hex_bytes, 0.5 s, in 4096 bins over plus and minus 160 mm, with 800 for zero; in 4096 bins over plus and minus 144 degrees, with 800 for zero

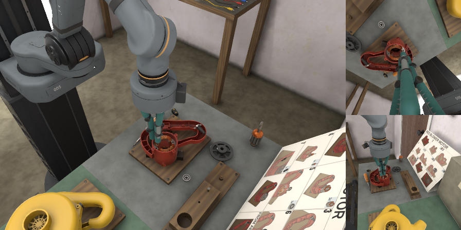R -36 544 430, 0 100 1, -58 1 -81, 6. Camera 670, 1 73 68, 100 -2 0

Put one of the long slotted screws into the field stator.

802807851800800800FFA
